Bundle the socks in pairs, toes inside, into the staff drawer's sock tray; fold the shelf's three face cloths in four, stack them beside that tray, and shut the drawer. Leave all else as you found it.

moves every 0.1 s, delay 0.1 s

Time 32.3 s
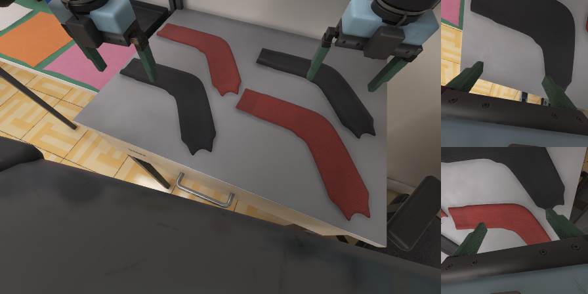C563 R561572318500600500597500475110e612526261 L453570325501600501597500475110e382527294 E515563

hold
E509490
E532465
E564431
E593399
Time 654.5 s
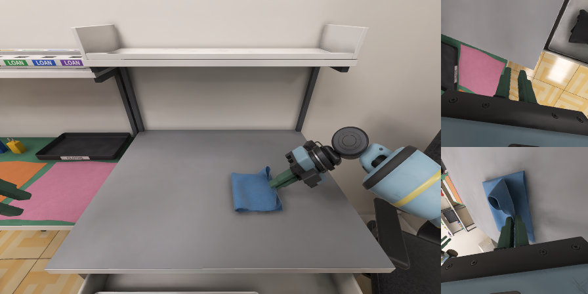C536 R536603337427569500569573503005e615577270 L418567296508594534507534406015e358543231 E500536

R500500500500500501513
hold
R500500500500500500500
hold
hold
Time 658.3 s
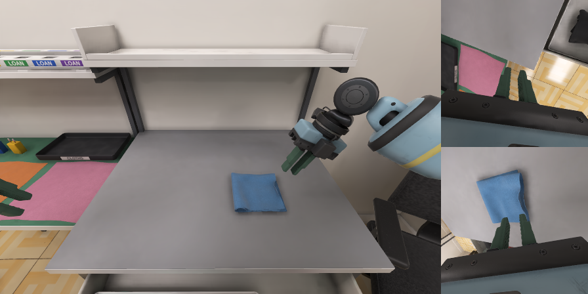C536 R544587336460592500592540502022e612560277 L418567296508594534507534406015e358543231 E500536

R479501501500500492500
R477502501500500491503
R477502501500500490500
R478502501500500490500
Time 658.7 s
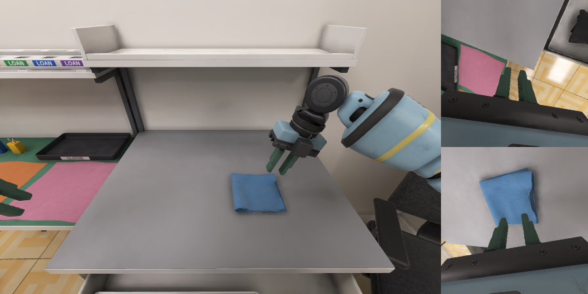C536 R535587336472596500596528502027e604558283 L418567296508594534507534406015e358543231 E500536

R478501501500500490500e474488513
R479502501500501490506
R478503501500501491500
R478505501500500491503
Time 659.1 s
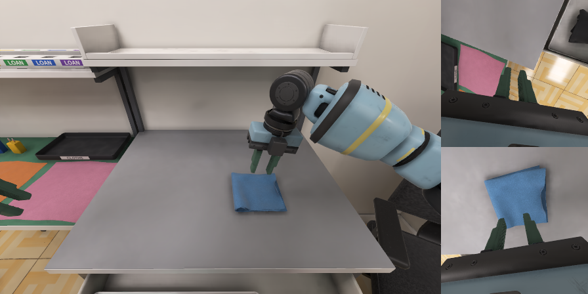C536 R525588336486599500599514501033e593553288 L418567296508594534507534406015e358543231 E500536

R477509501500500492500
R478512501500500492503
R481515501500500492500
R485517501500500492500
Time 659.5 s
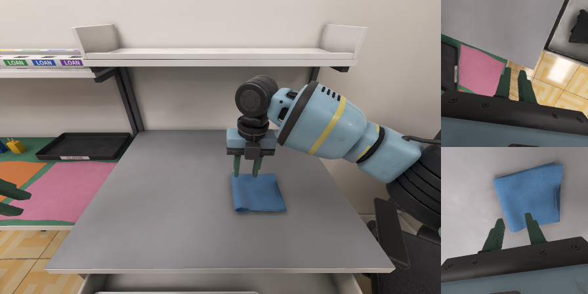C536 R516592336499600499600501502039e580552292 L418567296508594534507534406015e358543231 E500536

R490518500500500494500
R494517500501500495500
R498515500
R499513500500500498500
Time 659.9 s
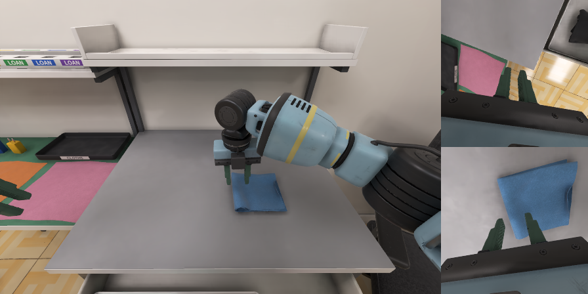C536 R512600336508600500600492501039e571554293 L418567296508594534507534406015e358543231 E500536

R500508500
hold
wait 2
R500502500
R500504500
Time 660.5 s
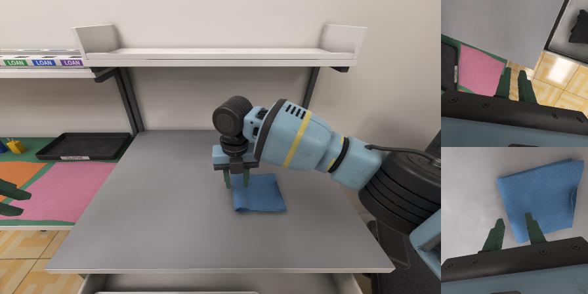C536 R512602337509600500600491501039e570555293 L418567296508594534507534406015e358543231 E500536

R500506500
R500506500
R500506500e501499500
R500506500
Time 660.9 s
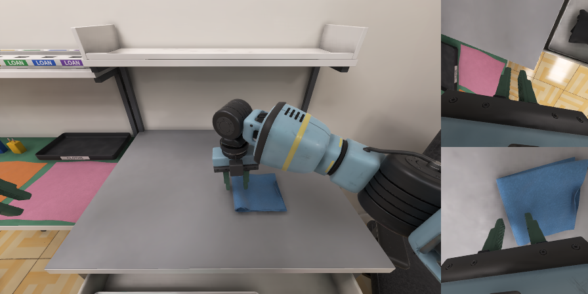C536 R512604336509600500600491501039e570557293 L418567296508594534507534406015e358543231 E500536

R500505500
R500506500500499500500
R500506500
R500506500
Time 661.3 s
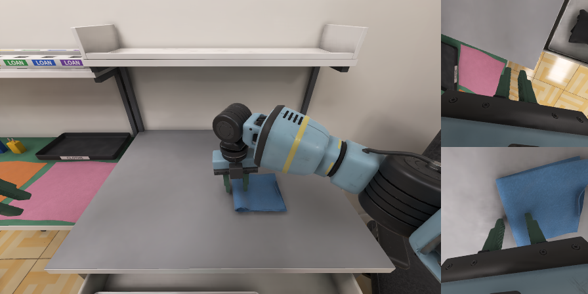C536 R512607336509600500600491502039e571557292 L418567296508594534507534406015e358543231 E500536

R501506500
R501506500
R500505500
R500500500
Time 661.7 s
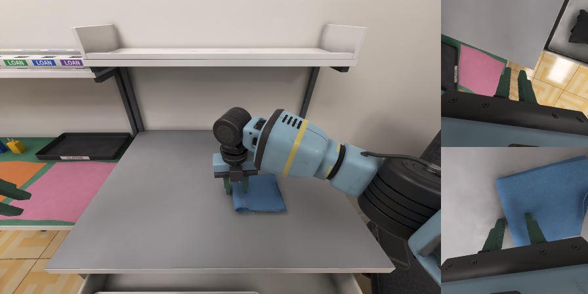C536 R512609337508600500600492502038e571558292 L418567296508594534507534406015e358543231 E500536

hold
hold
hold
hold
hold
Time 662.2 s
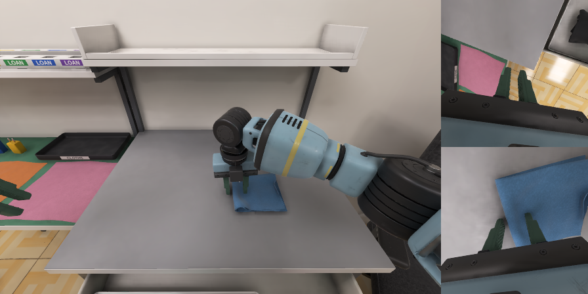C536 R512609337509600500600491502038e571558292 L418567296508594534507534406015e358543231 E500536

R500501500
R500502500
R500503500
hold
R501503500500500500494
R502504500
R504503500500500499493
R505503500
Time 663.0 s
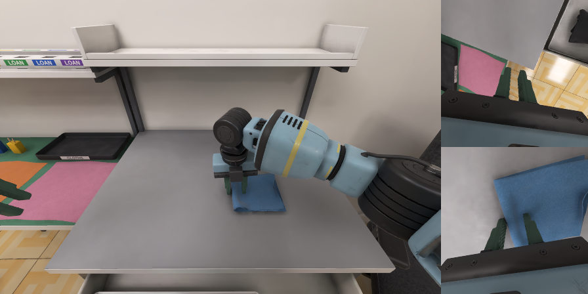C536 R512609336508600500600492502033e571558292 L418567296508594534507534406015e358543231 E500536

R505503500500500500490
R506503501500501500490
R504504500499500500492
R504504500499500499500
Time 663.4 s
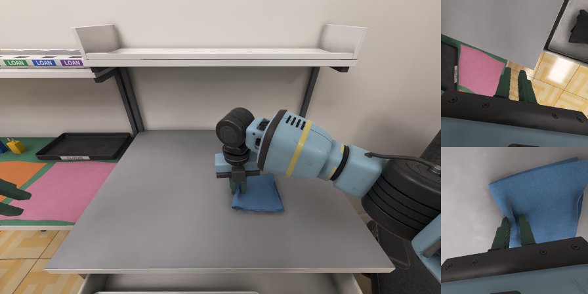C536 R513609337508600501600492502017e572558292 L418567296508594534507534406015e358543231 E500536

R504504500500500499495
R505504500
R505504500500500500495
R505503500499500500495
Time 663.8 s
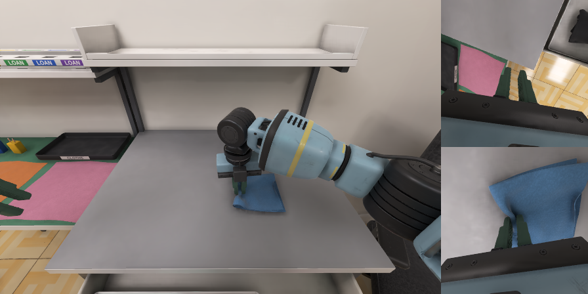C536 R514609337509600501600491502010e573558292 L418567296508594534507534406015e358543231 E500536

R504504500499500500495
hold
hold
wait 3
R502499500500501499500
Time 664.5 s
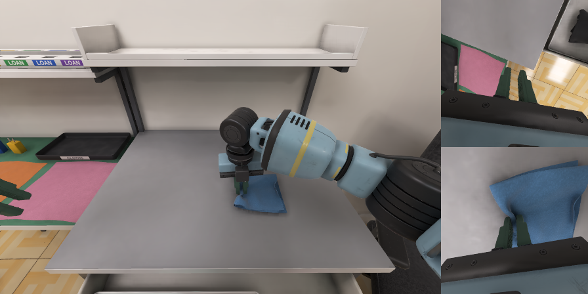C536 R515609337508600500600492503009e574559292 L418567296508594534507534406015e358543231 E500536

R503495500500501498500
R504490500
R504485500500500498500
R505482500500501497500
